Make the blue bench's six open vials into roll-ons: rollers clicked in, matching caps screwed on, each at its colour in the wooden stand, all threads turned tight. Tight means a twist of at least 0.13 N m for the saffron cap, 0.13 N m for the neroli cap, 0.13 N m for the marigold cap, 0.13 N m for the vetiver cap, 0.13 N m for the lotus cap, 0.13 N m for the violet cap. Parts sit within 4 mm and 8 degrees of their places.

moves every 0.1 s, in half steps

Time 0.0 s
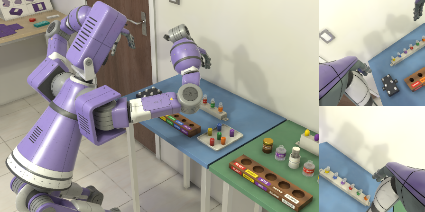C531 R530701662500600500576500565096t515488623i521606624m504606625r487607622e519694583 L448690697500600500424500435096t515512623i521394624m504394625r487393622e371674717

hold
R500496500 L500496500
R500486500e499480494 L500486500e513502506
R498472499e496462491 L498472499e519498507
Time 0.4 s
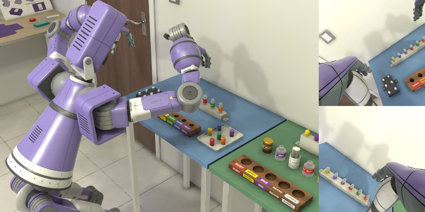C531 R529699662500600500576500565096t515488623i521606624m504606625r487607622e519693583 L448688697500600500424500435096t515512623i521394624m504394625r487393622e372674718

R498458499e495450490 L498460499e522488507
R498450499501500498500e494444494 L498450499e521478504
R500442500e493440496 L500444500501500498500e519470500
R500446500e493444496 L500450500e514468500
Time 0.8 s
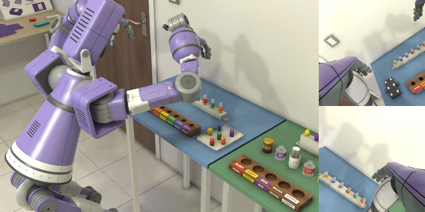C531 R529688662501600501576499565096t515488623i521606624m504606625r487607622e517681582 L448677697501600500424501435096t515512623i521394624m504394625r487393622e376670718

R500452500e493448496 L500452500e511466498
R500458500e493454496 L500458500e508466498
R500456500e493452496 L501456498e508466498
R500456500e493450496 L499456497e507464497
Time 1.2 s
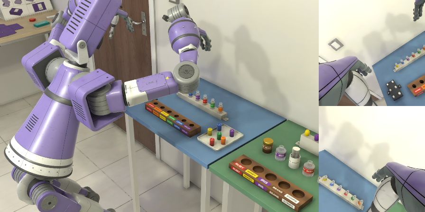C531 R529679662501600501576499565096t515488623i521606624m504606625r487607622e516671581 L448668697501600500424501435096t515512623i521394624m504394625r487393622e378663718

R500452500e492446495 L498454499e505462496
R498450499e492446495 L499452502e503460495
R498456499e493450493 L500456500e505464496
R500460500e491450492 L500458500e503464495
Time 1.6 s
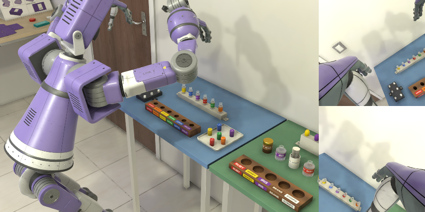C531 R529669661501600500576499565096t515488623i521606624m504606625r487607622e514660580 L447658697501600500424501435096t515512623i521394624m504394625r487393622e379655717

R500458500e490448494 L500456500e503464495
R500458500e488450493 L500460500e502466494
R502466501e488452493 L500466500e501468491
R503472502e488454490 L502472501e498472492
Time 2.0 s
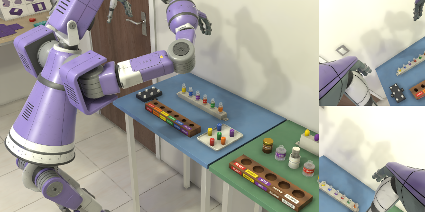C531 R529661662501600501576499565096t515488623i521606624m504606625r487607622e512649579 L447650697501600500424501435096t515512623i521394624m504394625r487393622e379648716

R503492502499500502500e491470492 L503488502499500502500e503488495
R502504501 L505500503e508504498
hold
R500498500
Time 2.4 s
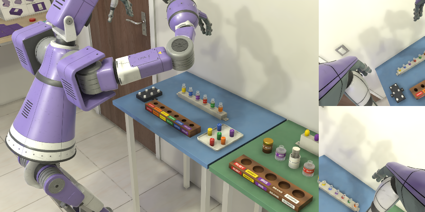C531 R530662662500600500576500565096t515488623i521606624m504606625r487607622e511646578 L448650698500600500424500435096t515512623i521394624m504394625r487393622e380647715

hold
hold
B502500500
B510500499
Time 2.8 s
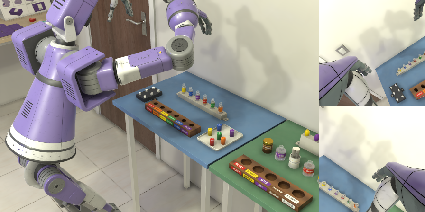C531 R530661662500600500576500565096t515488623i521606624m504606625r487607622e511645578 L448650697500600500424500435096t515512623i521394624m504394625r487393622e380647715

B524499499
B539498498
B552497498
B559497497
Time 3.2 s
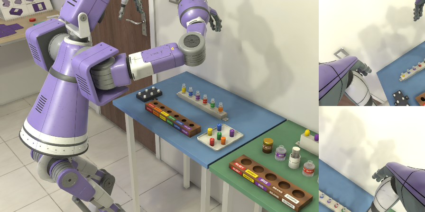C531 R544661672500600500577500564096t515488623i521606624m504606625r487607622e522645586 L462650708500600500424500436096t515512623i521394624m504394625r487393622e392647724

B562497497
L497498498 B562497497
B555497497
B546497497
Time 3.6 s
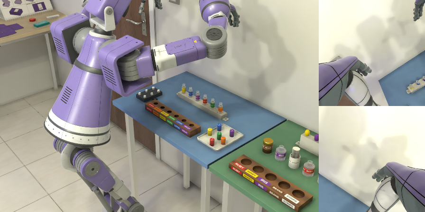C531 R564661686500600500577500564096t515488623i521606624m504606625r487607622e542645600 L484650722500600500423500436096t515512623i521394624m504394625r487393622e413647739

B534498498
B518499499
hold
R491494495
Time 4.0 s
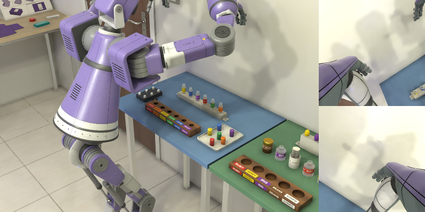C531 R570661689500600500577500563096t515488623i521606624m504606625r487607622e549645605 L489650726500600500423500437096t515512623i521394624m504394625r487393622e421647745

hold
hold
hold
hold
